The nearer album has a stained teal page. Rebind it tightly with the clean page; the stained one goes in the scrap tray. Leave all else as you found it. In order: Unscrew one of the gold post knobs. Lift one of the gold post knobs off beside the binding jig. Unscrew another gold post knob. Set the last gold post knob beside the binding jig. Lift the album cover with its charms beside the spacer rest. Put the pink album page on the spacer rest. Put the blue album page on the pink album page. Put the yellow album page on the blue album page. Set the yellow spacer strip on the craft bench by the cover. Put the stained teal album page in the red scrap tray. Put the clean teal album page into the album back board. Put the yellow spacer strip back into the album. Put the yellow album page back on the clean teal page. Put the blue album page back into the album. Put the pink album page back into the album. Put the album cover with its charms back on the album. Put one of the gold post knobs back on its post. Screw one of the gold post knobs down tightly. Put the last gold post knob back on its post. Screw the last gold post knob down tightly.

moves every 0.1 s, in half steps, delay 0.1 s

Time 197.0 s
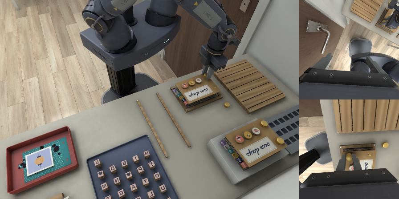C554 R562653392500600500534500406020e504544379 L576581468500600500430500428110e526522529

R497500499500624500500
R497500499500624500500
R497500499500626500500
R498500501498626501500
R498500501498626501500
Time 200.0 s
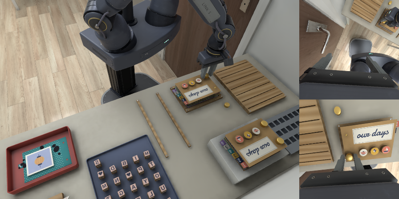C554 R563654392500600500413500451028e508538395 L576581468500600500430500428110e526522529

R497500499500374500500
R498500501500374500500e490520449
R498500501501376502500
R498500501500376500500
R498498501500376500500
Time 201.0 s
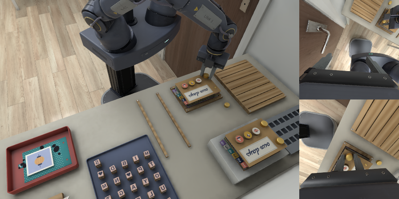C554 R562654392500600500595500470028e503549371 L576581468500600500430500428110e526522529

R498498501500374500500
R498498501500376500500
R498500501500376500500e493534467
R498500501500374500500
R498500501500384500500
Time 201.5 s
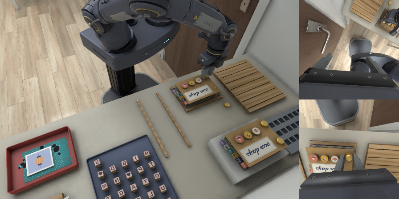C554 R562654392500600500578500563028e501554365 L576581468500600500430500428110e526522529

R498498501500422500500
hold
hold
hold
R497498499500510500487
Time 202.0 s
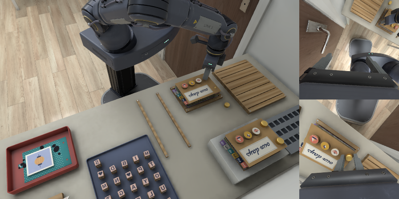C554 R562654392500600500542500591028e500558362 L576581468500600500430500428110e526522529

R497498499500526500500
R498498501500564500500
R499498503499602498500
R500498500499624498500
R499498498499628498500
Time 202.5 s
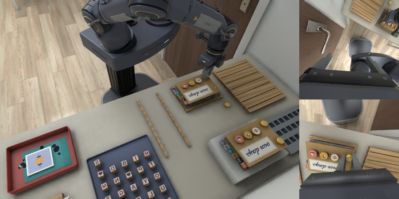C554 R562654392500600499582500557020e501555364 L576581468500600500430500428110e526522529

R497498499500626500500e507478526
R497500499500626500493
R497500499499626498500
R497500499499628498504
R497500499500628500500
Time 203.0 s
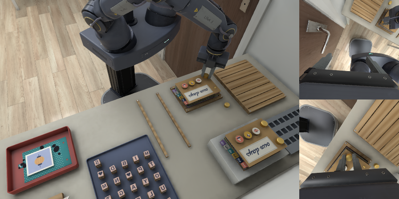C554 R563654392500600500587500451019e503548372 L576581468500600500430500428110e526522529

R497500499500626500500
R497500499498626501500
R497500499498628501500
R497500499500626500500
R497500499499626498500
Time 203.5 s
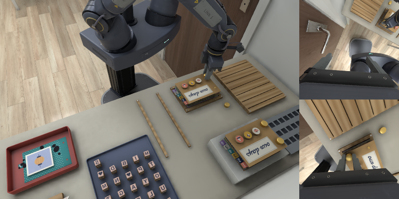C554 R563654392500600500494500400020e505543382 L576581468500600500430500428110e526522529

R497500502497628499500e511486540
R497500502498626501500
R497500502500628500500
R498500501500628500500
R498500501500626500500
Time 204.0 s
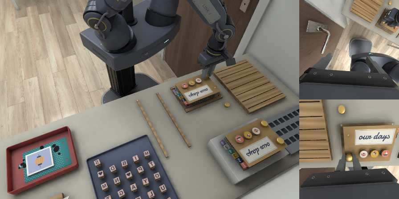C554 R562654391500600500408500462020e508539393 L576581468500600500430500428110e526522529

R498500501500628500500
R498500501499628498500
R498500501499626498500
R498500501500624500500
R498500501500616500500
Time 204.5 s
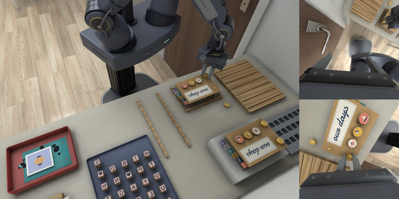C554 R562654392500600501434499575020e512537408 L576581468500600500430500428110e526522529

R500500500498576501500
hold
hold
hold
R497498499499496498510
R497498499499490498508
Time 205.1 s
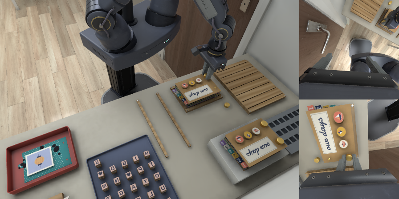C554 R563654392499600500463500593020e514538412 L576581468500600500430500428110e527522529

R497500499500480500500
R498500501500464500500
R498498501500430500500
R496498500500398500500
R496498500502380499500
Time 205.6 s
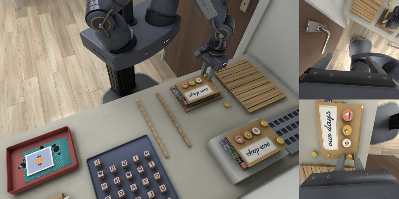C554 R563654392500600500438500578028e513538409 L576581468500600500430500428110e526522529

R497500499502374499500
R499498498500372500500
R498498501500376500500e487508448
R498498501500376500500
R497500499501376502500
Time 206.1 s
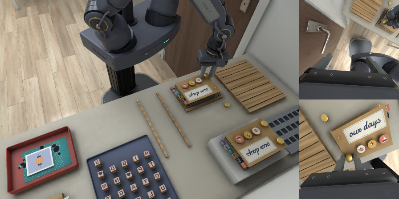C554 R563654392500600500402500482028e509538397 L576581468500600500430500428110e526522529

R498500501500378500500
R498498501500378500500
R498498501500374500500
R497498499500374500500
R497500499501376502500
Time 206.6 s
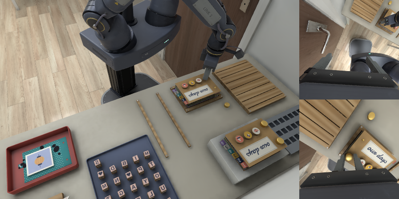C554 R563654392500600499472500404028e506541385 L576581468500600500430500428110e526522529

R498500501501374502500
R498500501500374500500
R498498501500374500500e487526457
R497498499500376500500
R497500499500376500500
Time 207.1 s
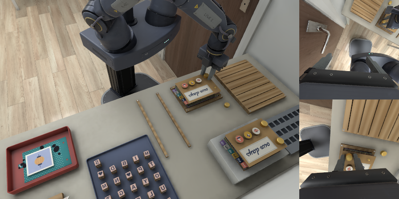C554 R563654392500600500574500432028e503547375 L576581468500600500430500428110e526522529

R498500501500374500500
R498500501500376500500
R498498501500374500500
R498498501500376500500
R498498501501376502500
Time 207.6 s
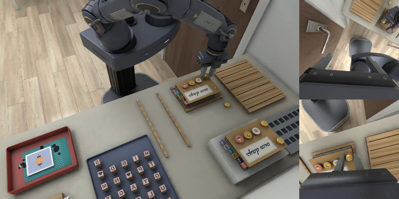C554 R563654391500600500594500535028e501553366 L576581468500600500430500428110e526522529

R498500501501382502500
R498500501500422500500
hold
hold
R498498501502500499500
